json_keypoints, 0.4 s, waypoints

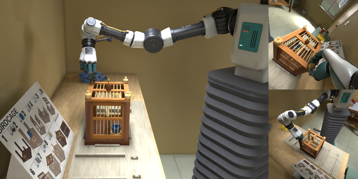R 531 -481 252, 0 0 -100, 42 91 0, 17, tips 16 32 124, 24 64 125, 6 65 125, -10 43 56, -22 42 51. Base. Camera 1028 574 621, -54 -77 -34, -83 56 5
{"arm": {"points": [530.4, -481.4, 372.1, 523.0, -498.1, 252.1, 538.8, -464.2, 252.2], "thumb": [15.6, 31.8, 123.6], "index": [23.9, 63.9, 124.9], "middle": [6.5, 64.7, 124.7], "ring": [-10.1, 43.1, 55.9], "little": [-21.9, 41.9, 51.0]}, "base": [0.0, 0.0, 0.000]}

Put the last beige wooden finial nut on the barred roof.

{"arm": {"points": [530.0, -480.3, 369.5, 525.8, -490.0, 249.4, 535.2, -469.8, 249.5], "thumb": [16.9, 44.8, 119.5], "index": [22.5, 57.6, 123.2], "middle": [6.3, 57.9, 122.0], "ring": [-10.4, 42.5, 56.0], "little": [-21.6, 41.9, 51.1]}, "base": [-0.1, 0.0, 0.000]}
